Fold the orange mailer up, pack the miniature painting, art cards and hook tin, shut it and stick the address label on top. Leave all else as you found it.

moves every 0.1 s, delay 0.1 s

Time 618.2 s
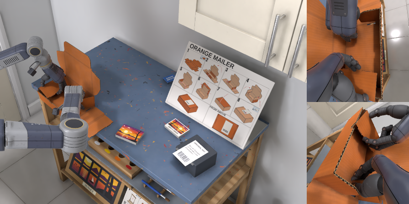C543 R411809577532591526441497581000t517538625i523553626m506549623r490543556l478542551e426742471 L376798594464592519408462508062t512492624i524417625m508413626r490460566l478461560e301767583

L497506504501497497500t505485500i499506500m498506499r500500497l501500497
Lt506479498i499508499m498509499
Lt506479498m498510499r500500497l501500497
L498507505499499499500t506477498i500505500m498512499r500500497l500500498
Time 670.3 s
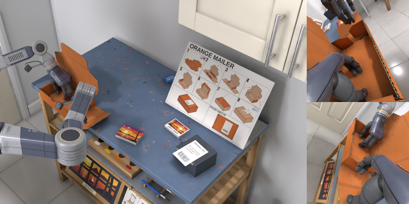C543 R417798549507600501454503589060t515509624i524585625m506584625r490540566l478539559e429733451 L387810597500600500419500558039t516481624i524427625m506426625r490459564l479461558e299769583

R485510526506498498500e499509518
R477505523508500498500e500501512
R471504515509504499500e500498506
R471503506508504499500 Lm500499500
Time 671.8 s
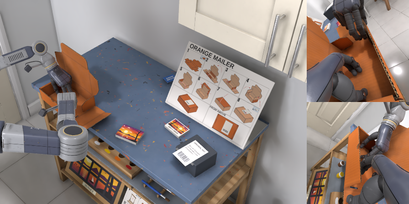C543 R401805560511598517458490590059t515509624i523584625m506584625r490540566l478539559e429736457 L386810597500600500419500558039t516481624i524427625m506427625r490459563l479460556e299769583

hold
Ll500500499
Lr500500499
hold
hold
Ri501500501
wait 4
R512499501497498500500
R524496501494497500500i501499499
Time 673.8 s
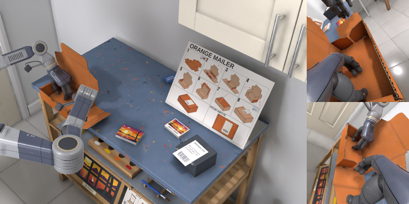C543 R419790547503599513460489591059t515509624i523584625m506584625r490540566l478539559e428733443 L386810597500600501419500558039t516481624i524427625m506427625r490459561l479460555e299769583

R508499486513507507500 Ll500500501
R508499486513507507500 Lt499497500r500500501
R508499485513507507500e477532469
R508498486514507507500e474532473
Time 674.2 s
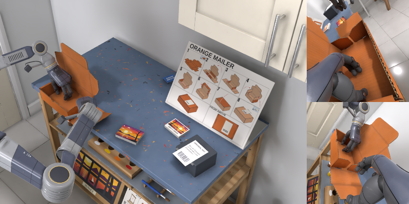C543 R422789541495594533472467590059t515509624i523584625m506584625r490540566l478539559e421747428 L386810597500600501419499558039t516481624i524427625m506427625r490459562l478460556e299769583

R508498486514507506500
R507499487512506506500
R504500492507504504500
hold
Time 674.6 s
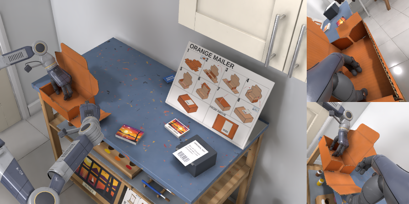C543 R425788535491585552485447584059t515509624i523584625m506584625r490540566l478539559e408761417 L386810597500600501419499558039t516481624i524427625m506427625r490459562l478460556e299768583

hold
hold
hold
R503511505507500501500
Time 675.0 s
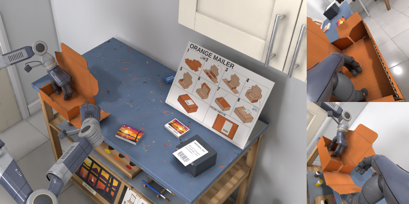C543 R425788535491585552486447584059t515509624i523584625m506584625r490540566l478539559e407763417 L386810597500600501419499558039t516481624i524427625m506427625r490459562l478460556e299768583

R505522508514500502500
R503526512515500503500e473544518
R501525515513500503500e478535521
R495519519508500501500e486523519
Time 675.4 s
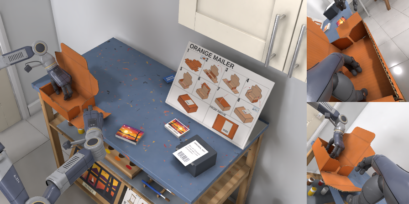C543 R427796539488573567488432572059t515509624i523584625m506584625r490540566l478539559e398777422 L386810597500600501419499558039t516481624i524427625m506427625r490459562l478460556e299769583

R490509521503500500500e497510513
R488493519500498500500e509498508
R487480516499495500500e518489506
R486476517498493499500e523483507
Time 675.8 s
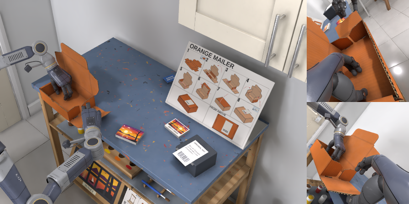C543 R422797547486570570486428568060t515509624i523584625m506584625r490540566l478539559e396783428 L386810597500600501419499558039t516481624i524427625m506427625r490459562l478460556e299769583

R484478520497492499500
R483480522496493499500t500501500
R482483523496494499500t500502500
R481486524498494499500e520485519
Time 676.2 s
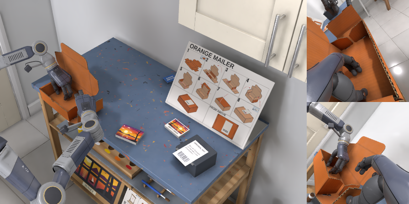C543 R415787555480574565477432570062t515507624i523584625m506584625r490540566l478539559e407775433 L386810597500600501419499558039t516481624i524427625m506427625r490459562l478460556e299768583

R480488525499494500500t500503500
R479492525498494500500t500504500
R480496525498494499500
R483500522499495499500t500504500e507495522
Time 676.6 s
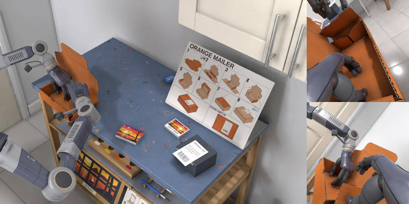C543 R406783566474576560470435570061t515508624i523584625m506584625r490540566l478539559e415769442 L386810597500600501419499558039t516481624i524427625m506427625r490459562l478460556e299769583

R485503518500496500500e504498518
R487504515500497500500
R489504513500498500500
R494503508
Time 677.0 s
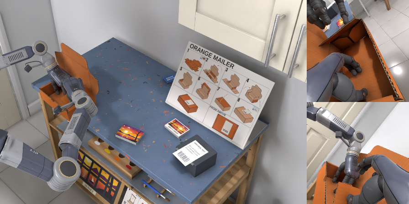C543 R400783573471577557466436568058t515511624i523584625m506584625r490540566l478539559e418767451 L386810597500600501419499558039t516481624i524427625m506427625r490459562l478460556e299769583

R499501502
R507499492501502500500t500500501
R516497482501504500500
R524500473501506501500t500498500e493504470
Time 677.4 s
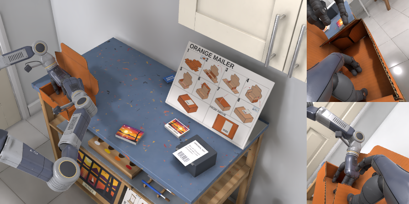C543 R401783571472576559467435569057t515512625i523584625m506584625r490540566l478539559e417768451 L386810597500600500419500558039t516481624i524427625m506427625r490459562l478460556e299769583

R528503468502508501500t500498500e488507465
R528505466502508501500t500498500e483510466
R527504468502506501500t500498500e483509471
R521501474501504501500e488505479
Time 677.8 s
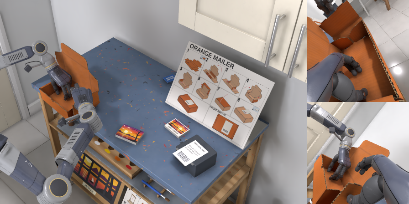C543 R414784557478574564476433570059t515510625i523584625m506584625r490540566l478539559e412771437 L386810597500600501419500558039t516481624i524427625m506427625r490459562l478460556e299769583

R515497481501502501500e493501485
R508497490t501500500e497499493
Re500499498
hold
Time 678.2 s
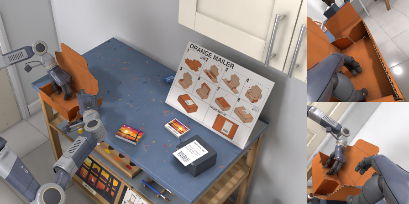C543 R419783550479573565478431569060t515509625i523584625m506584625r490540566l478539559e408772430 L386810597500600501419500558039t516481624i524427625m506427625r490459562l478460556e299768583

hold
hold
hold
R510502493497500499500t500502500i500499500m500499500
R520506485495499498500t500508499i500495500m500496499r500500499l501500499
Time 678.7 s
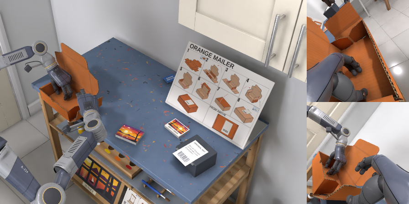C543 R419783550479573565478431569060t515509625i523584625m506584625r490540566l478539559e408772430 L386810597500600501419499558039t516481624i524427625m506427625r490459562l478460556e299769583

R524511482495498498500t500502500i500498500m500498500r500500501l501500500
R521516485496498499500t500509499i500495500m500495499r500500499l500500499
R512521494t500498500i500502500m500501500r500500501l500500501e500502503
R502525504500500500500e497508506
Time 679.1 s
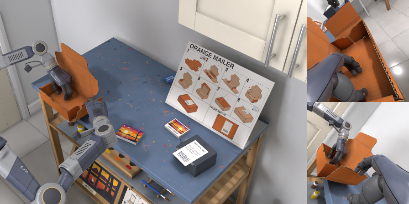C543 R429789542480578560475437573049t515516624i523579625m506580625r490540565l479539559e409770429 L386810597500600501419499558039t516481624i524427625m506427625r490459562l478460556e299769583

R496522510501499500500m500503501e496510509
R493515512501498500500
R490505514501497500500
R487496516501495501500
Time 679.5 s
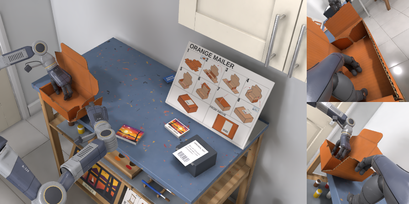C543 R428797545478577561474436572055t515512624i523582625m506583625r490540566l479539560e408774432 L386810597500600501419499558039t516481624i524427625m506427625r490459562l478460556e299769583

R485492519502493501500
R485492520504491502500e509498520
R485494521504489502500e510497524
R485497522504488502500e509496529
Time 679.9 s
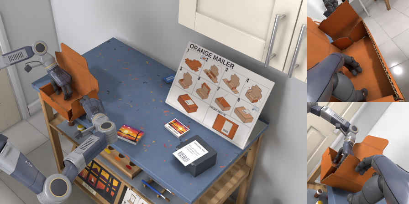C543 R421794554469573561467432565055t515512624i523582625m506583625r490540566l479539560e411774440 L386810597500600501419499558039t516481624i524427625m506427625r490459562l478460556e299769583

R485500523503486502500
R485503522502484501500i501500500
R487506520500485500500
R489509518498488498500
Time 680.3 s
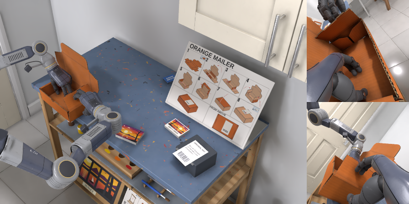C543 R414794563454570555455429553055t515512624i524582625m506583625r490540566l479539560e415771455 L386810597500600501419499558039t516481624i524427625m506427625r490459562l478460556e299768583

R490512514496493496500i500501501
R492513509495498496500
R495508505497500497500
R498504502i500499499
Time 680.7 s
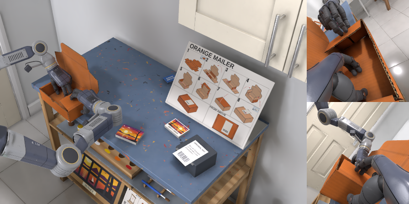C543 R410798567452574547448433552056t515512624i524583626m506582625r490540566l479539560e417768466 L386810597500600501419499558039t516481624i524427625m506427625r490459562l478460556e299768583

R500502501
hold
R500501501498500499500
R499504502495500495500
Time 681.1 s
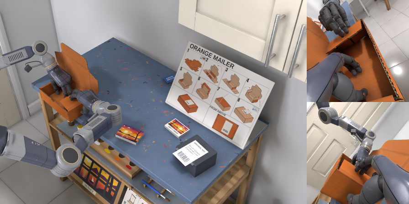C543 R410799568453575547447434553056t515512624i524582625m506583625r490540566l479539560e417768466 L386810597500600501419499558039t516481624i524427625m506427625r490459562l478460556e299768583

R498508503491500491500m500499500e509486499
R499509502489500489500
R500508501488500488500
R501508500488500488500
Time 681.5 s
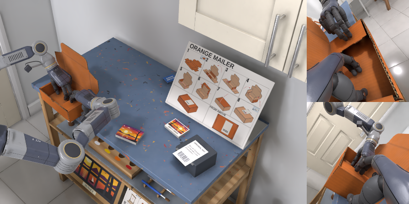C543 R410802568464586536439449561056t515512624i524582625m506583625r490540566l479539560e420763466 L386810597500600501419499558039t516481624i524427625m506427625r490459562l478460556e299769583

R501507499489501489500i499500501
R501505500493501493500m500498500
hold
Ri500498500
